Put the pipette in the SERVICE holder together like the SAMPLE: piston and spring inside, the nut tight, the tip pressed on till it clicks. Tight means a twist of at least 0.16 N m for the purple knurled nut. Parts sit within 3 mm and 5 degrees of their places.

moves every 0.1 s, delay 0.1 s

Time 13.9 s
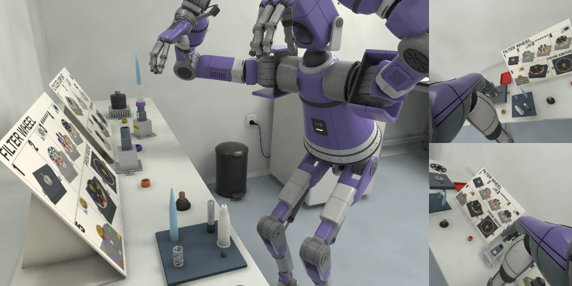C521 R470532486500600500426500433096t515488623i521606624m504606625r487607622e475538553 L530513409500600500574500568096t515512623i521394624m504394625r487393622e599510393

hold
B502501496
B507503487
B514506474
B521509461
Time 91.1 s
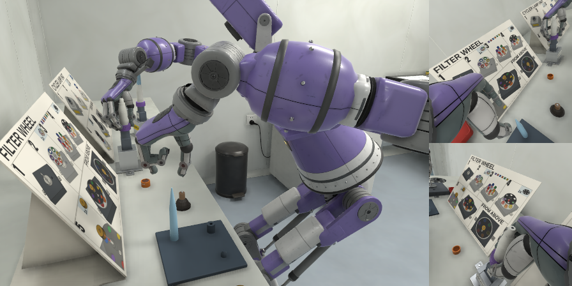C521 R432572472524595478434500425030t515523625i524568626m506570626r490540566e476527565 L478564377503598519598500482023t515479624i515427625m506457574r490460566e572532350

R501501501500525500500t501515496i499495498m500495498r500500497e509480505
R502500502501534500500t502520495i499494498m500492498
R502501501501537499500t502518495i499493498r500500497e503489500
R502501500500540499500i499492498r500500497e495505496
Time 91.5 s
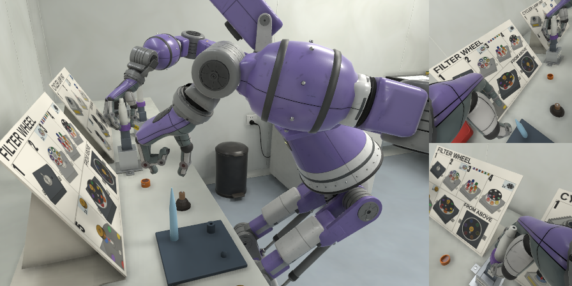C521 R432572473515595472412500453028t515526624i524568625m507570625r490540563e478520566 L478564377503598519598500482023t515479624i515427625m506457574r490460566e572532350

R501500501499545500500t502516496m499491497
R502500501500547501500r500501497
R502500499500548500500
R502500499500548500500t503516496r500501497
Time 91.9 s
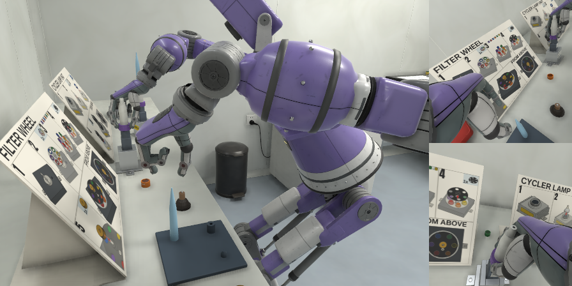C521 R432572473495595468401500514028t515526624i524568625m506570625r490541560e475520561 L478564377503598519598500482023t515479624i515427625m506457574r490460566e572532350

R502500499500547500500e482486450
R502500499501547499500e486483445
R502500498501548499500r500501498
R502500498501547499500e494487445
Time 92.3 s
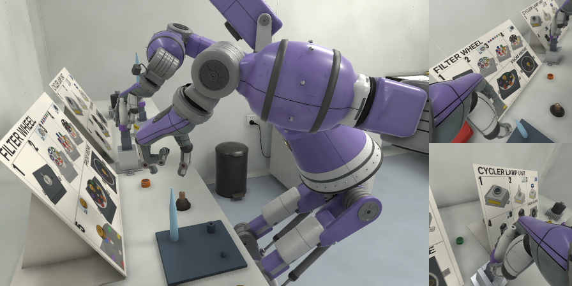C521 R432572473476594477432500574028t515526625i524568625m506570625r490542557e468514541 L478564377503598519598500482023t515479624i515427625m506457574r490460566e571532350

R502500498500547500500
R502500498501547500500e501492451
R501500497500547499500e504492453
R500500497500542500500
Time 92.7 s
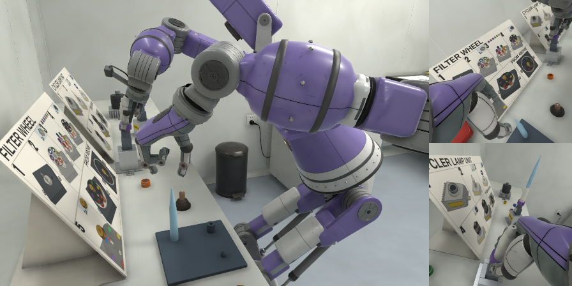C521 R432572473468595498494500600028t516526625i524568625m506570625r490543556e466510519 L478564377503598519598500482023t515479624i515427625m506457574r490460566e572532350

R500500498500538500500e503501467
R500500499500525500500
R500500499500511500500
R501500500
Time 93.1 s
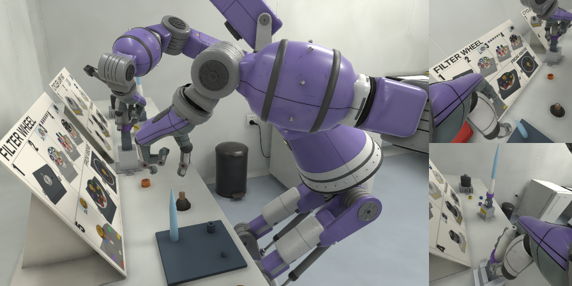C521 R432572473470595513539500592028t516526625i524568625m506569625r490543556e467510506 L478564377503598519598500482023t515479624i515427625m506457574r490460566e572532350

hold
Rt501516496m500493498
R500500500500500500500t500508498i499496499m500496499
R500500500500502500500t499500500i500501500m499500500
R500500501500493500500t500499500m500501500
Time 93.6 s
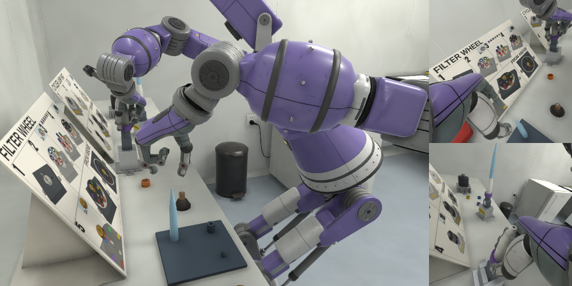C521 R432572473470595513540500592028t516525625i524568625m506570625r490543556e467510506 L478564377503598519598500482023t515479624i515427625m506457574r490460566e572532350

R500500501500478500500t500499500i500502500m500502500
R500500502500463500500t500498500i500502500m500502500
R501500503500453500500t500497500i500503500m500503500e505482534
R500499503499449500500t500497500i500503500m500503500
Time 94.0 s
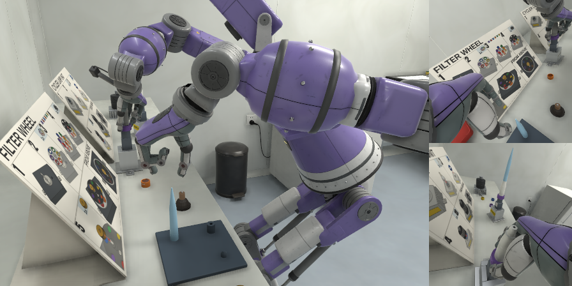C521 R432573473468595504513500599033t516523625i524570625m506572625r490543556e468507511 L478564377503598519598500482023t515479624i515427625m506457574r490460566e572532350

R499499503499447500500m500501500r500499504e503497553
R499500502500449500500t499499500m500499500r500498505
R499501502500448500500r500499505e504517562
R498499502500448500500m501500500r500499505
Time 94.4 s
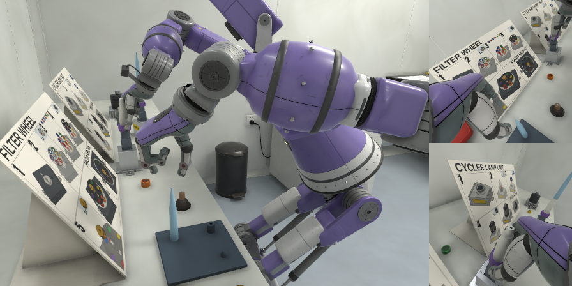C521 R432573473474595481441500581038t516520625i524573625m506574625r490541559e470505531 L478564377503598519598500482023t515479624i515427625m506457574r490460566e572532350

R497500502500448500500r500499505
R497500501499448500500
R497500501499447500500
R497500501499451499500e515515532
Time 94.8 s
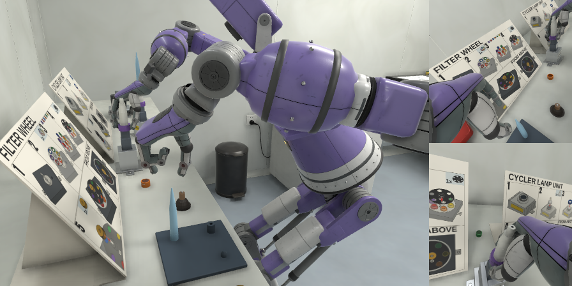C521 R432573473494595469402500518038t515520625i524573625m507573625r490540565e475513556 L478564377503598519598500482023t515479624i515427625m506457574r490460566e572532350

R497500500499457499500t500501500
R497499499499460500500
R497500499499463500500
R496499499499464500500
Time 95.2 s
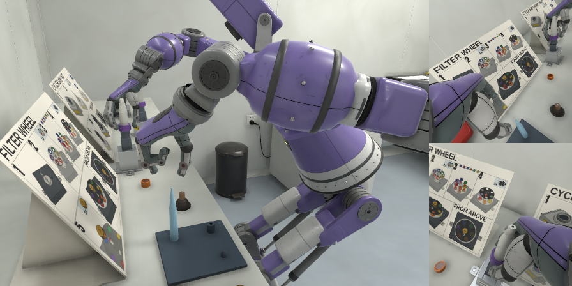C521 R433573473515595472411501455038t515520625i524573625m507574625r490540566e479519566 L478564377503598519598500482023t515479624i515427625m506457574r490460566e572532350

R498500499499476500500
R499500499499490500500
R500500500500498500500
hold
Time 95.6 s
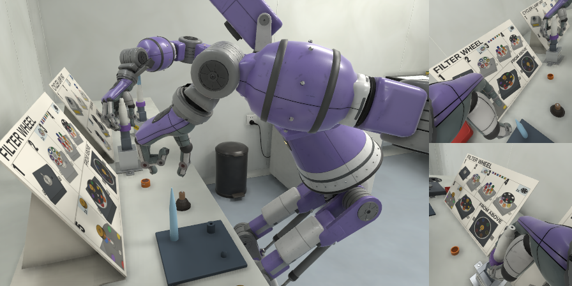C521 R432572473524595478431500427038t515521625i524573625m507574625r490540566e476525565 L478564377503598519598500482023t515479624i515427625m506457574r490460566e572532350

hold
R500500500500499500500t500503500i500497500m500498500
R500500499500497500500t500506500i500495500m500495500
R500500499500496500500t500506500i500495500
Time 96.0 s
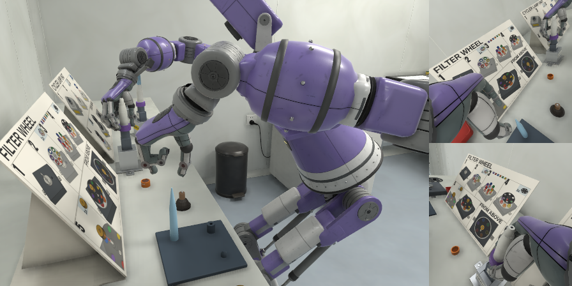C521 R432572473524595478432500427036t515521625i524572625m507573625r490540566e476525565 L478564377503598519598500482023t515479624i515427625m506457574r490460566e572532350

R500500500500499500500t500501500i500494500m500495500
R500500501500511500500t500505498i500498499m500499499
R501501501500525500500t500512497i499496499m500497499r500500498
R502501501500533500500t501519495i499495498m499495498r500500497
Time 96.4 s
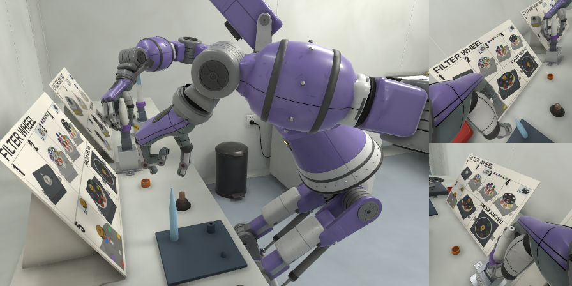C521 R432572473523595477430500429031t515522625i524568626m507569625r490540566e476525565 L478564377503598519598500482023t515479624i515427625m506457574r490460566e572532350

R503500501500536500500t502518496i499493499m499493498e505485500
R502501501500539499500t503516496i499492498m499492497r500500497e497497494
R502501501500544499500m500491497r500500497
R501500500500546500500
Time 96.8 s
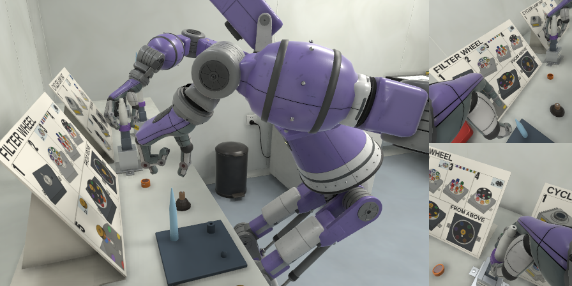C521 R432573473510595469404501472028t514526624i524568626m506570625r490540562e478519565 L478564377503598519598500482023t515479624i515427625m506457574r490460566e572532350

R502500499500548501500r500501497
R502500499500548500500
R502500499500547500500
R502500499501548499500i498493498m500492498r500501498e484487444
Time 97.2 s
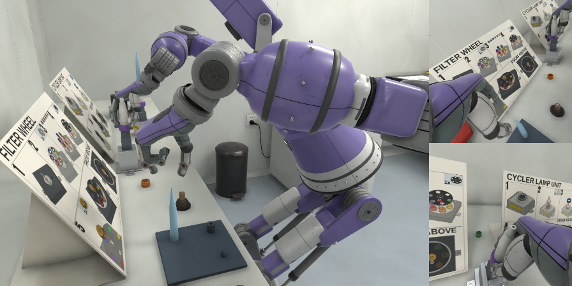C521 R432572473488594469407500537028t515525624i524568625m506570625r490541558e472515552 L478564377503598519598500482023t515479624i515427625m506457574r490460566e572532350

R502500498501548499500e488488443
R502500498501547499500e492492445
R502500498501547500500r500501499e497491447
R502500497500546500500
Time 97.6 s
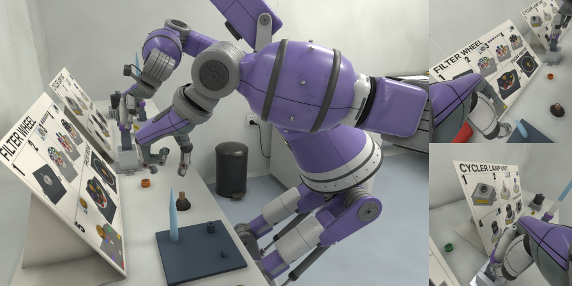C521 R432572473472595484452501588029t515525624i524568625m506570625r490542556e466511530 L478564377503598519598500482023t515479624i515427625m506457574r490460566e572532350

R501500497500547500500e500501456
R501500497500544499500e504498461
R500500498500538500500
R500500498500526500500
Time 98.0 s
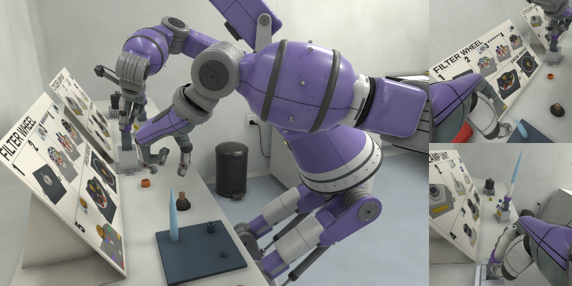C521 R432572473468595505517500599029t515526624i524568625m507570625r490543556e467510511 L478564377503598519598500482023t515479624i515427625m506457574r490460566e571532350

R501500499500513500500t502513497i499493498m500493497
Rt502510498i499494499m500494498
Rt501511498
Rt501514497m499494498
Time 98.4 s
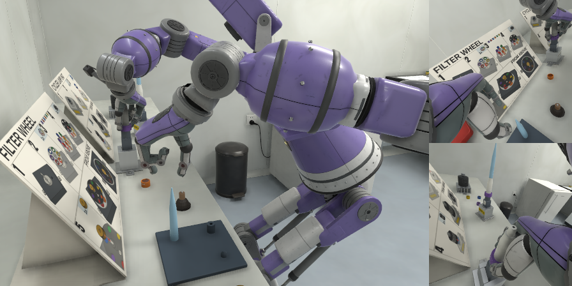C521 R433572472470595513540500592029t516525624i524568625m507570625r490543556e467512506 L478564377503598519598500482023t515479624i515427625m506457574r490460566e572532350

R500500500500500500500t500507499i499497499m500497499
R500500500500502500500t500500499i500500499m501500500
R500500500500495500500t500499500i500501500m500501500e502494501
R500500501500479500500t500499500i500502500m500502500
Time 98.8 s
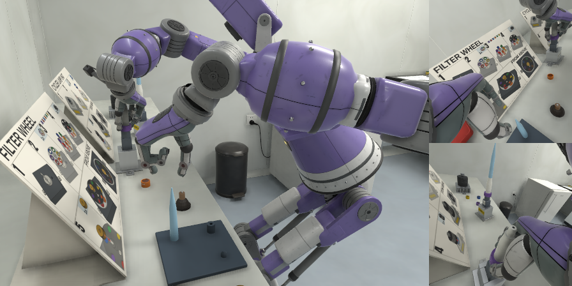C521 R433573472470595513540500591031t516523624i524569625m507570625r490543556e466512506 L478564377503598519598500482023t515479624i515427625m506457574r490460566e572532350

R500499503500464500500t500498500i500502500m500502500
R500500504500455500500t500498500i500502500m500503500
R500500503500450500500i500502500m500501500
R500500502500447500500
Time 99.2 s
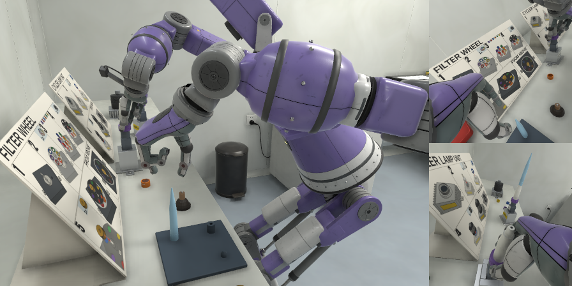C521 R432573473468595496487500599036t516521624i524572625m507573625r490543556e468506515 L478564377503598519598500482023t515479624i515427625m506457574r490460566e572532350

R499500502500448500500t500499500r500500501e505501555
R498499503500447500500r500499505
R498500502500447500500t499499500r501497506e508521566
R498499501499448500500t499500500r500498507
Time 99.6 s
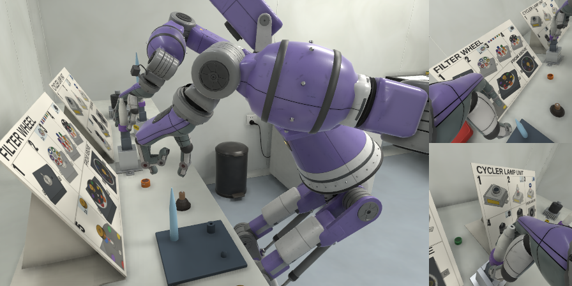C521 R432572473480595475422500563038t516520624i524573625m507573625r490542559e470506537 L478564377503598519598500482023t515479624i515427625m506457574r490460566e572532350

R497501502499448500500r500499505
R496500501499448500500
R497500501500451500500r500500502
R497500500499457500500
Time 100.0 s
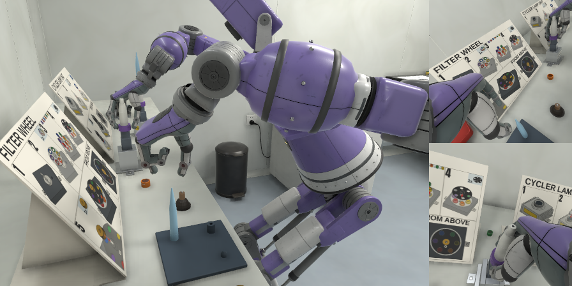C521 R432573473503595468400500492038t515520624i524573625m507573625r490540565e476515560 L478564377503598519598500482023t515479624i515427625m506457574r490460566e572532350

R496500500499459499500
R496500499499463499500
R496500499499464499500
R498500499499475500500
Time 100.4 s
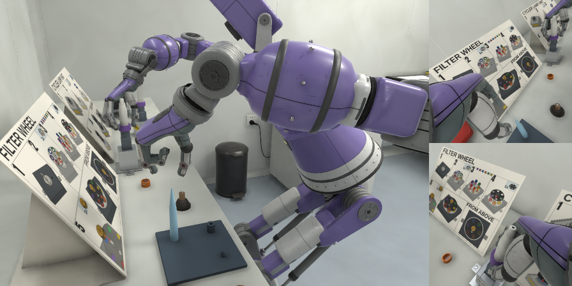C521 R432573473520595475421500439038t515520624i524573625m507573625r490540566e478522566 L478564377503598519598500482023t515479624i515427625m506457574r490460566e572532350

R499500499499489500500
hold
R500500500
Rt500502500i500499500m500499500
R500500500500499500500t500505500i500496500m500495500
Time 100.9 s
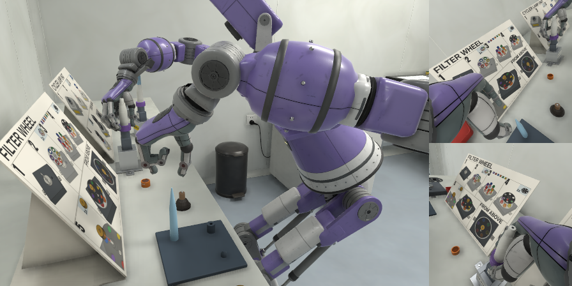C521 R432573472524595478432500427038t515520624i524573625m507573625r490540566e476526565 L478564377503598519598500482023t515479624i515427625m506457574r490460566e572532350

R500500500500497500500t500505500i500496500
R500500500500496500500t500505500i500496500m500495500
Rt500499500i500496500m500501500
R500500500500509500500i500496500
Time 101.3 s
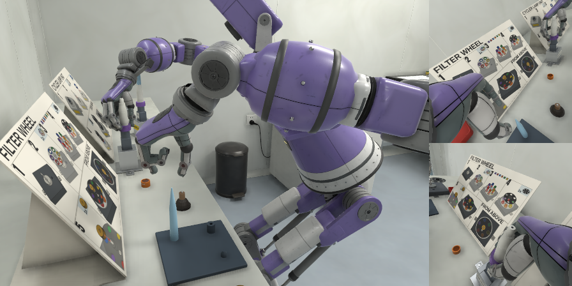C521 R432572473524595479434500425031t515523625i524569625m507570626r490540566e476527565 L478564377503598519598500482023t515479624i515427625m506457574r490460566e572532350

R501501501500522500500t500505499i499500500m499497499e508481504
R502500502500532500500t501513497i499498499m499494498r500500498
R502500502500536500500t501515497i499497499m500493498r500500497e506487503
R502501501500539499500t502514497i499494499m500493498r500500497e497503497
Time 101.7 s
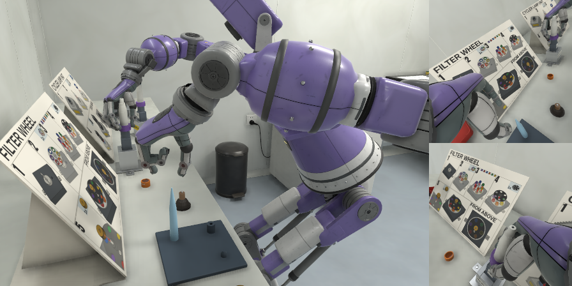C521 R432573473518595473417500444030t515524624i524568625m506570625r490540566e478521566 L478564377503598519598500482023t515479624i515427625m506457574r490460566e572532350

R502501500500543499500t502515497i499493499m500491498r500500497
R501500500500545500500t502516496i499492498m500491497r500500497
R502500500500547501500r500500497
R502500499500548500500r500501497
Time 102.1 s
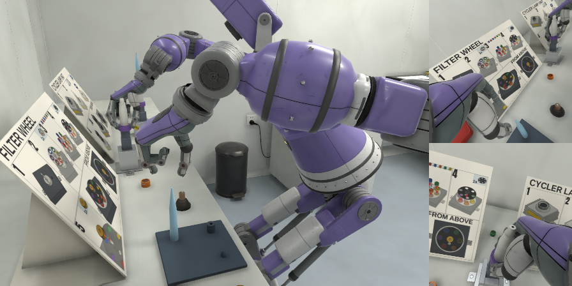C521 R432573473501595467400501500029t515525624i524568626m506570625r490540561e476519562 L478564377503598519598500482023t515479624i515427625m506457574r490460566e572532350

R502500499500547500500r500501497
R502500498501547499500e484484444
R502500498501547499500r500501498
R502500498501547499500e492488444
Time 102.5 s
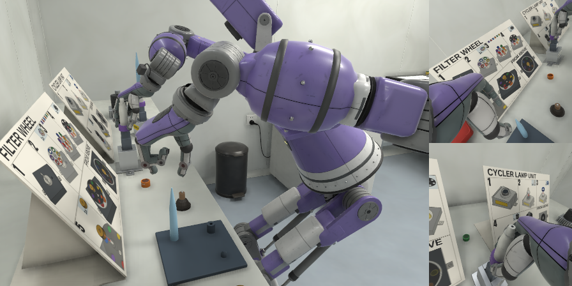C521 R432573473479594474423501563028t515525624i524567625m507570625r490541558e468514543 L478564377503598519598500482023t515479624i515427625m506457574r490460566e572532350

R502500498501547499500e496490447
R502500498501548500500r500501499e499493449
R501500497501547500500e502495452
R501500497500545500500e503498458
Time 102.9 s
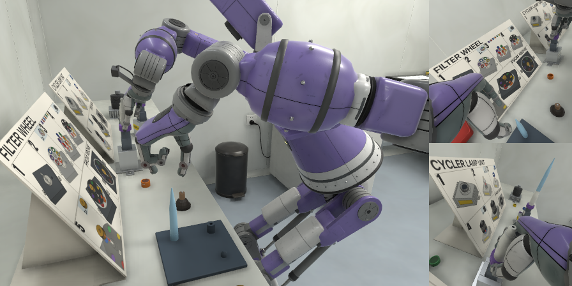C521 R432573473468594493480500598028t515525624i524567625m507569625r490542556e466511521 L478564377503598519598500482023t515479624i515427625m506457574r490460566e572532350

R500500498500540500500e503501467
R500500499500530500500e503501476
R500500499500515500500
hold
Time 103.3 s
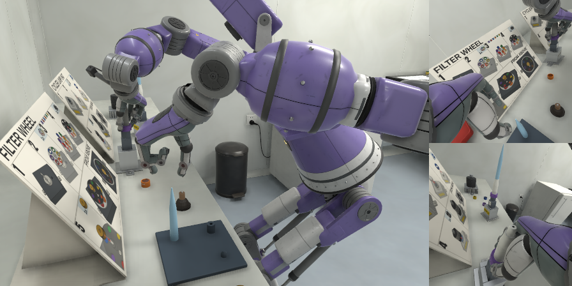C521 R432573473469594512536500593028t515525624i524567625m507569625r490543556e467510507 L478564377503598519598500482023t515479624i515427625m506457574r490460566e572532350

hold
R500500501500501500500t502514497i499494498m499493498
R500500501500500500500t501506499i500497499m500497499
R500500501500488500500t500499500i500501500m500501500
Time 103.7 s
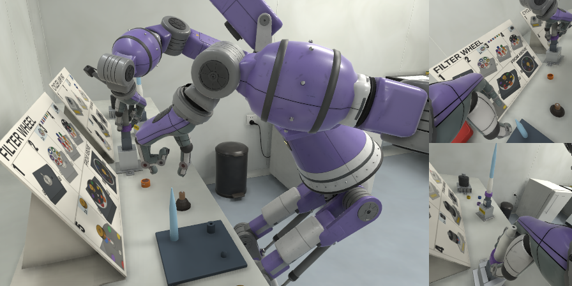C521 R433573473470594513540500592029t515525624i524567625m506569625r490543556e467510506 L478564377503598519598500482023t515479624i515427625m506457574r490460566e572532350

R500500502500472500500i500501500
R501499502500459500500t499499500i500502500m500502500e505482527
R500499503500451500500t499498500i500502500m500503500
R500500503500448500500t499497500i500503500m500503500e503492547
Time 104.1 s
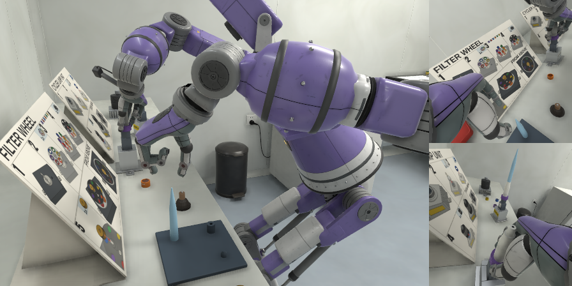C521 R432573473467594502506500600032t516523625i524569625m506571625r490543556e468506512 L478564377503598519598500482023t515479624i515427625m506457574r490460566e572532350

R499500503500448500500m500501500
R499500502500448499500i500502500r500499503e502512560
R498500501500448500500r500498506
R497500502500449500500r500497507
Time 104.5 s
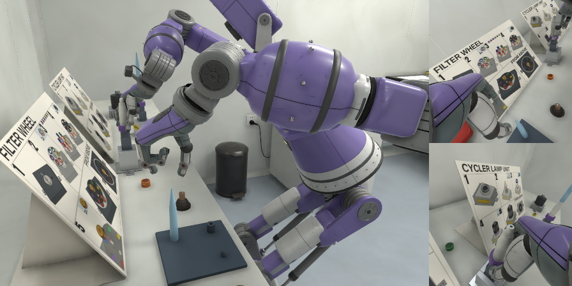C521 R432573473476595479435500576038t515520625i524572625m506573625r490543556e470505534 L478564377503598519598500482023t515479624i515427625m506457574r490460566e572532350

R498500502500448500500r500499506
R498500501499448500500r500500504
R497501501499449499500
R496500501499454499500
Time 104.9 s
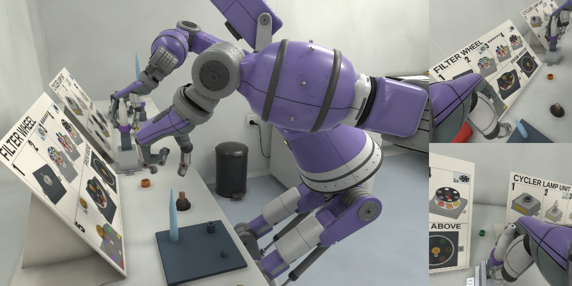C521 R433573473497595469401500510038t515520625i524573625m506573625r490540565e476513558 L478564377503598519598500482023t515479624i515427625m506457574r490460566e572532350

R496500500499459500500r500500501
R497500499499462500500
R497500499499464499500
R497499499499468500500
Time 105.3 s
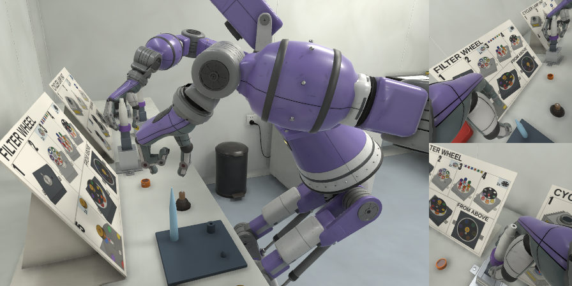C521 R433573473516595473413500450038t515520625i524573625m506573625r490540566e479520566 L478564377503598519598500482023t515479624i515427625m506457574r490460566e572532350

R498500499499481500500
hold
hold
Rt500502500m500499500
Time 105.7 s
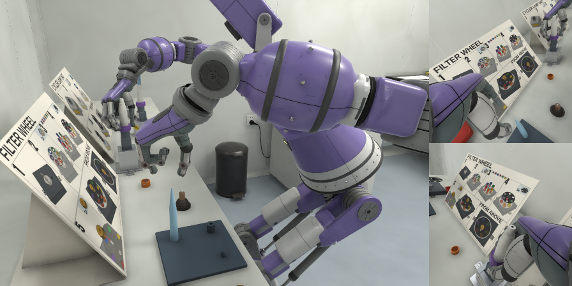C521 R432573473524595478432500427038t515520625i524573625m506573625r490540566e476525565 L478564377503598519598500482023t515479624i515427625m506457574r490460566e572532350

R500500500t500506500i499496500m500495500
hold
Rt500505500i500496500m500495500
Rt500500499i500496500m500500499
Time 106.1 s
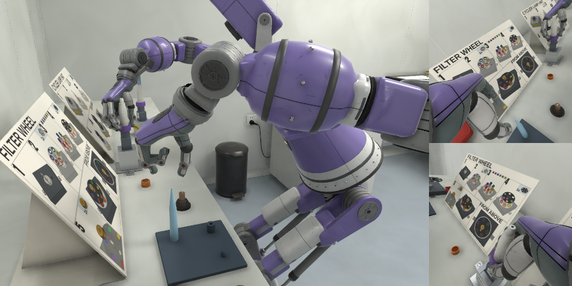C521 R432573473524595478431500427031t515523625i523569625m506570626r490540566e476525565 L478564377503598519598500482023t515479624i515427625m506457574r490460566e572532350

Ri500496500
Rt500504499i499500500m500498499
Rt501513498i500498499m500494499r500500499
Rt502519496i499494498m500491498r500500497
Rt502519495i499492498m500490497
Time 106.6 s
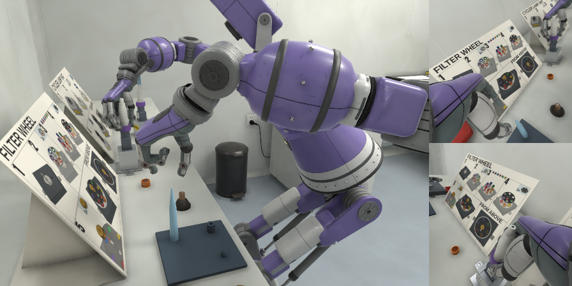C521 R432573473524595478431500427029t515525624i524568625m506570625r490540565e476525565 L478564377503598519598500482023t515479624i515427625m506457574r490460566e572532350

Rt501518495i499492498r500500497
R500500500500509500500t501518495r500500497e504490502
R501500501500521500500i499491498m499489497
R502500501500530500500t501519495r500500497
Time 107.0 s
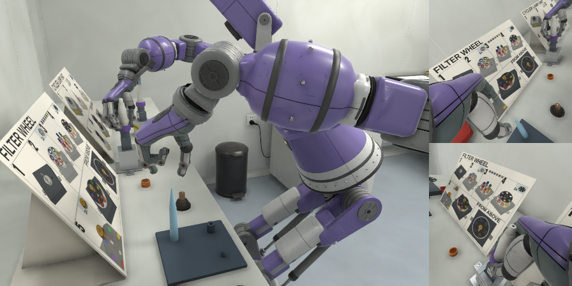C521 R432573473522595476425500434028t515526624i524568625m507570625r490541561e477524565 L478564377503598519598500482023t515479624i515427625m506457574r490460566e572532350

R502501501500535500500t502519495m499489496e503494501
R502501501500538500500t502520495m500488496r500501497e497504498
R501500501500541500500
R502500500500544500500
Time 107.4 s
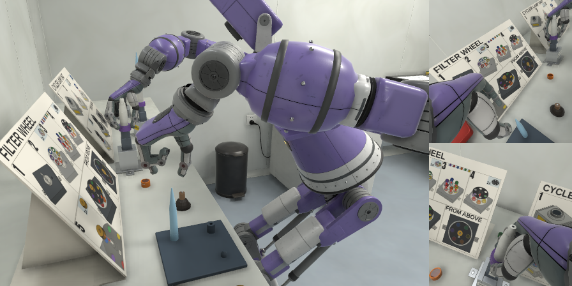C521 R432573473507595468402500478028t515525624i524567625m506569625r490541558e478520566 L478564377503598519598500482023t515479624i515427625m506457574r490460566e572532350

R502500499500545500500t502520494m499489496r500501498
R502500499500545500500
R502500499500544500500e482487452
R502500499500542499500
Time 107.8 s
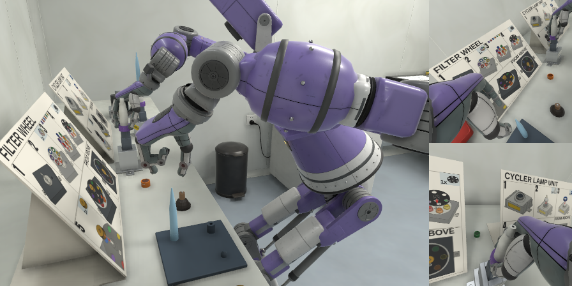C521 R432573473486594470409500541028t515525624i524567625m506569625r490542556e472516553 L478564377503598519598500482023t515479624i515427625m506457574r490460566e572532350

R502500499501536499500e490488456
R502500499501531499500
R501500499501523500500
R501500499500518500500
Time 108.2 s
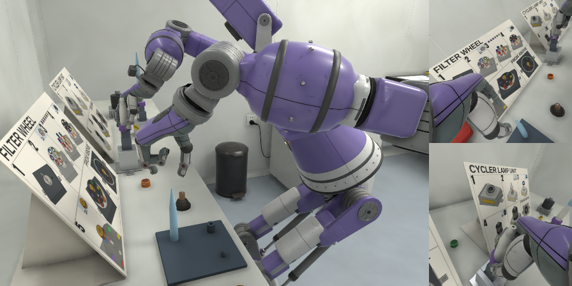C521 R432573473474594480439500579028t515525624i524567625m506569625r490542556e467512536 L478564377503598519598500482023t515479624i515427625m506457574r490460566e572532350

R501500500500515500500
R501500500500515499500e498499484
R501500499500514499500e500495483
R501500499500514500500e502491482
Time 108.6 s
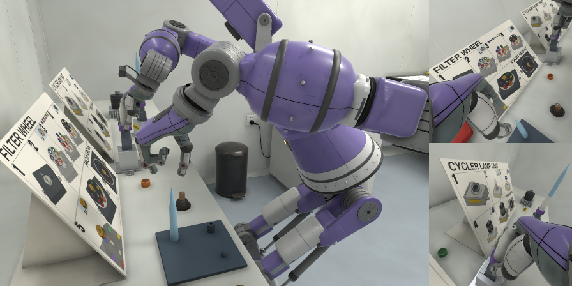C521 R432573473471595486458500591028t515525624i524567625m506569625r490542556e466512529 L478564377503598519598500482023t515479624i515427625m506457574r490460566e572532350

R501500499500515500500
R501500499500515500500e501496484
R500500499500515500500
R500500500500515500500
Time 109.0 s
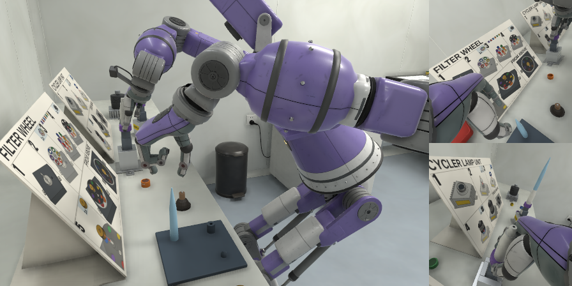C521 R432573473468594492478500598028t513526624i524567625m506570625r490542556e466509522 L478564377503598519598500482023t515479624i515427625m506457574r490460566e572532350

R501500500500515500500
R501500499500515500500
R501500499500515500500e501499485
R501500499500515499500t506519495m500487495r500501500
